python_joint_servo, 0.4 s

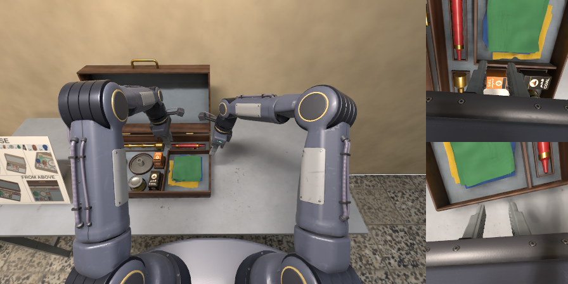R joints -7 58 14 78 -19 51 -54, 533 -1 142, -7 28 -96, 99 -12 -11, 34. L joints -12 52 -22 75 6 60 -93, 557 186 155, -9 -14 -99, -100 -1 10, 30. Torso joints 593. Base. Head 0 52. Camera 50 0 800, 62 0 -79, 0 -100 0
right.servo_j([-0.117, 1.008, 0.252, 1.362, -0.328, 0.899, -0.936])
right.gripper.move(0.034)
left.servo_j([-0.218, 0.911, -0.386, 1.308, 0.100, 1.047, -1.631])
left.gripper.move(0.030)
torso.move(0.593)
base.move(0.000, 0.000, 0.000)
head.move(0.000, 0.901)

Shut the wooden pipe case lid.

right.servo_j([0.102, 0.738, 0.300, 1.725, -0.282, 0.664, -1.010])
right.gripper.move(0.046)
left.servo_j([-0.310, 0.728, -0.475, 1.409, 0.027, 0.977, -1.635])
left.gripper.move(0.035)
